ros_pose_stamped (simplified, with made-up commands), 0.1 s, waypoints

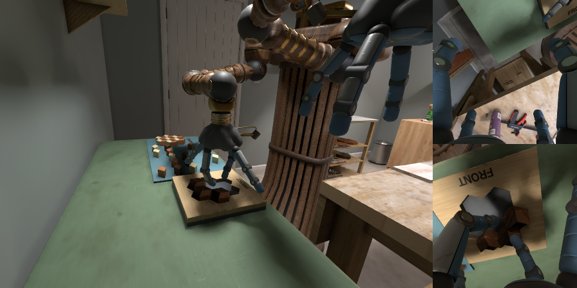R 662 185 84, -1 1 -100, 97 25 0, 38, tips 0 -29 179, 145 0 159, 0 29 179, -146 0 158. L 633 530 334, 0 0 -100, 0 -100 0, 195, tips 0 110 179, 110 0 179, 0 -110 179, -110 0 179. Base. Camera 1018 635 377, -58 -76 -30, -80 59 4
right_pose: {position: {x: 0.6615, y: 0.1853, z: 0.0840}, orientation: {x: -0.614, y: -0.789, z: -0.002, w: 0.006}}
right_gripper: {position: 0.0382}
right_thumb: {thumb_x: 0.0000, thumb_y: -0.0291, thumb_z: 0.1786}
right_index: {index_x: 0.1446, index_y: 0.0000, index_z: 0.1589}
right_middle: {middle_x: -0.0003, middle_y: 0.0287, middle_z: 0.1787}
right_ring: {ring_x: -0.1458, ring_y: 0.0000, ring_z: 0.1575}
left_pose: {position: {x: 0.6326, y: 0.5297, z: 0.3339}, orientation: {x: 1.000, y: 0.000, z: -0.001, w: 0.000}}
left_gripper: {position: 0.1954}
left_thumb: {thumb_x: 0.0000, thumb_y: 0.1098, thumb_z: 0.1788}
left_index: {index_x: 0.1098, index_y: 0.0000, index_z: 0.1788}
left_middle: {middle_x: 0.0000, middle_y: -0.1099, middle_z: 0.1788}
left_ring: {ring_x: -0.1098, ring_y: 0.0000, ring_z: 0.1788}
base: {forward: 0.0000, left: 0.0000, turn_left: 0.000}

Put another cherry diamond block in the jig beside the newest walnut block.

right_pose: {position: {x: 0.6512, y: 0.0772, z: 0.0884}, orientation: {x: -0.611, y: -0.791, z: -0.001, w: 0.002}}
right_gripper: {position: 0.0383}
right_index: {index_x: 0.1465, index_y: 0.0000, index_z: 0.1571}
right_middle: {middle_x: -0.0003, middle_y: 0.0289, middle_z: 0.1786}
right_ring: {ring_x: -0.1459, ring_y: 0.0000, ring_z: 0.1575}
left_pose: {position: {x: 0.6330, y: 0.5285, z: 0.3343}, orientation: {x: 1.000, y: 0.000, z: -0.001, w: -0.001}}
base: {forward: 0.0005, left: 0.0002, turn_left: 0.000}
